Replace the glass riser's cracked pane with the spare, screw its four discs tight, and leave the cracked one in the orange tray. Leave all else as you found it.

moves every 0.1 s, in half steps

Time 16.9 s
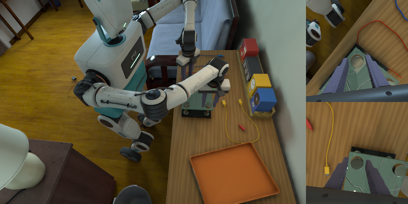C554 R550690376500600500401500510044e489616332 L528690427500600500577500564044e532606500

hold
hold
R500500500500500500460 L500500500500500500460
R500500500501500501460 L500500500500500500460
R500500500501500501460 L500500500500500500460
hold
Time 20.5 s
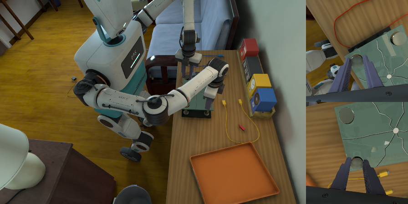C554 R550690376500600500537499593031e489623331 L528690427500600500590500456031e528591495

R500498500500392500500
R500498500500392500500
R500498500499400501500
R500498500499438501500
R500498500500478500500
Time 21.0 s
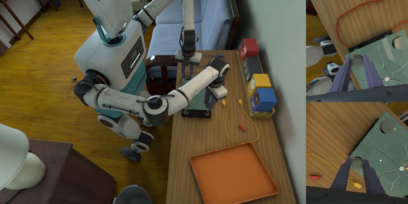C554 R550690376500600500462499592031e489624331 L528690427500600500592500460031e528591495

hold
hold
R500498500500500500510 L501498501500500500510
hold
hold
hold
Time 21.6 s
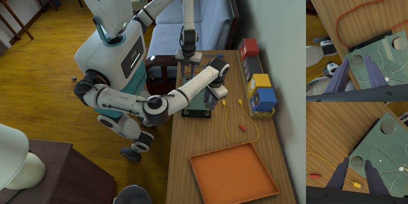C554 R550690376500600500460499592041e489624331 L528690427500600500592500461041e528591495

R500502500500524500500
R500502500500568500500
R500500500500598500500 L499500499500524500500
R500500500500608500500 L499500499500568500500
R500500500500608500500 L500500500500598500500
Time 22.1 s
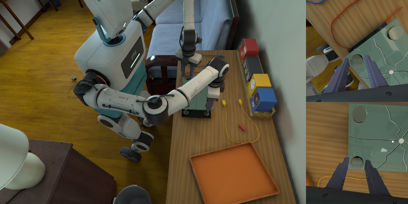C554 R550690376500600500533500595041e489623331 L528690427500600500574500433041e528592496

R500500500500608500500 L501502501500606500500
R500500500500608500500 L500502500500606500500e506516506
R500500500500608500500e499488501 L500500500500608500500
R500500500500610500500 L500500500501608499500
R500498500500610500500 L500500500500608500500
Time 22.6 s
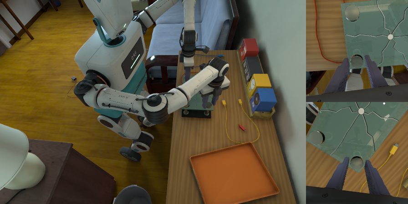C554 R550690376500600500598500521041e489622332 L528690427500600500482500402041e530598498

R500500500500608500500 L500500500500608500500e506512506
R500500500501608499500 L500500500500606500500
R500500500501608499500 L500500500500606500500
R500500500500608500500 L500500500500608500500e504512504
R500500500500608500500 L500500500500608500500
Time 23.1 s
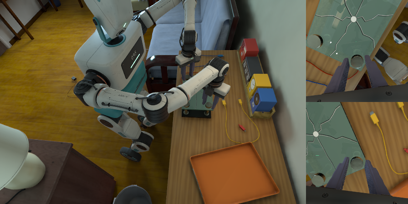C554 R550690376500600500576500436041e489620332 L528690427500600500412500453041e531602499

R500500500500608500500 L499500501500608500500
R500500500500608500500 L500500500500606500500e503512503
R500500500500608500500 L500500500500606500500
R500500500500610500500 L500500500500608500500
R500500500500610500500 L500500500500608500500e501506501
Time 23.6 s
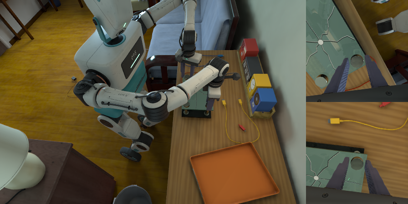C554 R550690376500600500485500401041e489619332 L528690427500600500413500550041e532605500

R500500500500608500500 L500500500500608500500
R500500500500608500500 L500500500500608500500
R500500500500608500500 L500500500500606500500
R500500500500608500500 L500500500501606499500e503508500
R500500500500608500500 L500500500501608499500
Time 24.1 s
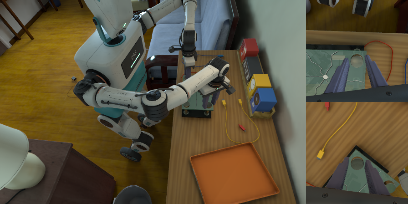C554 R550690376500600500404500471041e489617333 L528690427501600500506500600041e533608501

R500500500500608500500 L500500500500608500500
R499500501500608500500 L500500500500606500500e501508501
R500500500500608500500 L500500500501606499500
R499500499500584500500 L500500500501608499500
R500500500500542500500 L500500500501608501500e501506501
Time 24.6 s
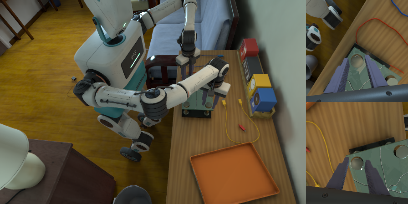C554 R550690376500600500416500555041e488615333 L528690427500600500588500548041e534611501

L500500500501584501500
L500500500500540500500
hold
L500500500
L500500500500500500500
hold
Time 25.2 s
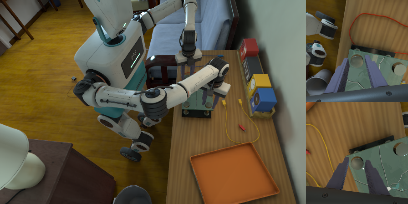C554 R550690376500600500417500556041e488615333 L528690427500600500598500521041e534611501

L500500500
R500500500500500500460 L500500500500500500460
hold
hold
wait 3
L500500500500476500500
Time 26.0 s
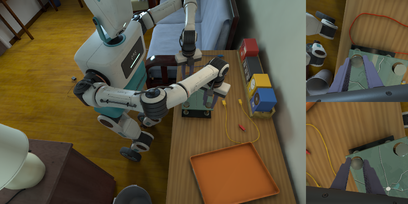C554 R550690376500600500417500556031e488615333 L528690427500600500598500521031e534611501

L500500500500432500500
R500500500500476500500 L500500500500402500500e497488497
R500500500500432500500 L500500500500394500500
R500500500500402500500 L500500500500394500500
R500500500500394500500 L500500500500394500500e499490499
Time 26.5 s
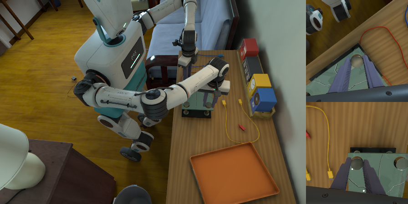C554 R550690376500600500401500516031e489616333 L528690427500600500550500586031e533610501

R500500500500392500500 L500500500500392500500
R500500500500392500500 L500500500500392500500
R500498500500392500500 L500500500500392500500e497488497
R500498500500390500500 L500500500500392500500
R500498500500390500500 L500500500500394500500
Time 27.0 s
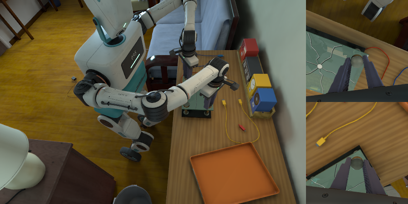C554 R550690376500600500434500425031e489619332 L528690427500600500453500588031e533607500

R500498500500392500500 L500500500500394500500e497486497
R500498500500392500500 L500500500500392500500
R500498500500392500500 L500500500500392500500
R501498501500392500500 L500500500500392500500e496486499
R501498501500392500500 L500500500500392500500
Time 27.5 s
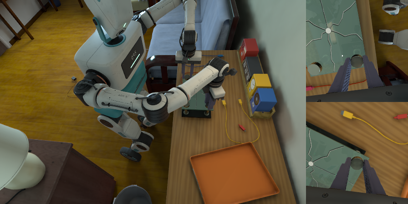C554 R550690376500600500520500402031e489620332 L528690427500600500402500518031e532603499

R501498501500392500500 L500500500500394500500
R501498501500392500500 L500500500500394500500e496484499
R501498501500390500500 L500500500500392500500
R501498501500390500500 L500500500500392500500
R501498501500392500500 L500500500500392500500
